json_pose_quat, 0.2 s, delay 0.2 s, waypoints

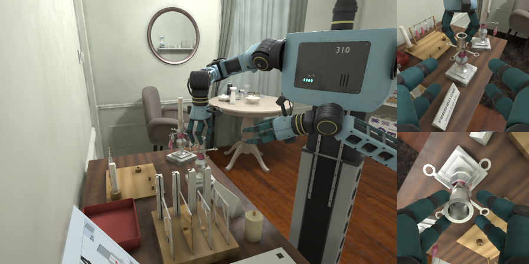R 314 -352 982, 0 0 -100, 97 25 0, 31, tips 19 -23 131, 19 24 131, -19 23 131, -19 -23 131. L 286 -132 1054, 8 -92 -37, -100 -9 0, 59, tips 19 38 131, 19 -38 131, -19 -38 131, -19 38 131. Base. Camera 926 262 1306, -66 -68 -32, -71 70 0
{"right": {"position": [0.314, -0.352, 0.982], "rotation": [0.000, -0.611, -0.792, -0.001], "gripper": 0.031, "thumb": [0.019, -0.023, 0.131], "index": [0.019, 0.024, 0.131], "middle": [-0.019, 0.023, 0.131], "ring": [-0.019, -0.023, 0.131]}, "left": {"position": [0.286, -0.132, 1.054], "rotation": [0.379, 0.612, -0.558, 0.413], "gripper": 0.059, "thumb": [0.019, 0.038, 0.131], "index": [0.019, -0.038, 0.131], "middle": [-0.019, -0.038, 0.131], "ring": [-0.019, 0.038, 0.131]}, "base": [0.000, 0.000, 0.000]}

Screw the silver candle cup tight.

{"right": {"position": [0.315, -0.352, 0.982], "rotation": [0.002, -0.106, -0.994, -0.002], "middle": [-0.019, 0.023, 0.132], "ring": [-0.019, -0.024, 0.131]}, "left": {"gripper": 0.060}}
